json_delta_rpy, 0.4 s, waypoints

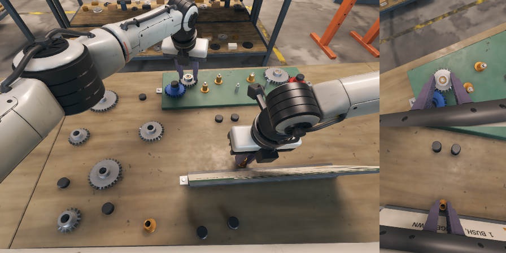R 365 -151 844, 17 1 -99, 6 -100 0, 17. L 691 -4 868, 33 -6 -94, -20 -98 -1, 40. Base. Camera 143 -1 1302, 59 -1 -81, -1 -100 0

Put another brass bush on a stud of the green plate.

{"right": {"position": {"x": 20.0, "y": -0.3, "z": 60.0}, "rotation": {"roll": 0.0, "pitch": -0.6, "yaw": -0.4}, "grip": 0.00}, "left": {"position": {"x": -9.7, "y": 20.1, "z": 40.0}, "rotation": {"roll": -0.4, "pitch": 0.1, "yaw": -0.2}}, "base": {"forward": -0.2, "left": 0.0, "turn_left": 0.0}}
